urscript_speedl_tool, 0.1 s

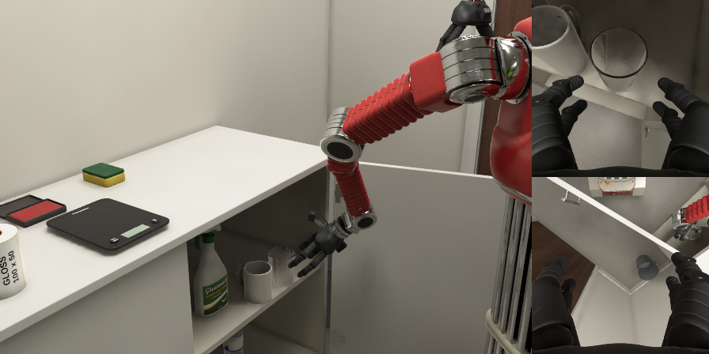R 518 288 1583, 0 100 0, -99 0 -15, 126, tips 18 -74 147, 18 74 147, -18 74 147, -18 -74 147. L 92 850 1547, -66 72 22, 32 0 95, 95, tips 18 56 147, 18 -55 146, -18 -55 146, -18 55 147. Camera 927, -1 36 93, 100 2 0

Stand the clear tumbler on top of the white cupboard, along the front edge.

speedl(in_tool([0.000, 0.000, 0.000, 0.00, 0.00, 0.00]), a=5) # right
rq_move(0) # right
set_thumb([0.000, 0.000, 0.000]) # right
set_index([0.000, 0.000, 0.000]) # right
set_middle([0.000, 0.000, 0.000]) # right
set_ring([0.000, 0.000, 0.000]) # right
speedl(in_tool([0.020, -0.009, 0.043, 0.00, 0.00, 0.00]), a=5) # left
rq_move(62) # left
set_thumb([0.000, 0.000, 0.000]) # left
set_index([0.000, 0.000, 0.000]) # left
set_middle([0.000, 0.000, 0.000]) # left
set_ring([0.000, 0.000, 0.000]) # left
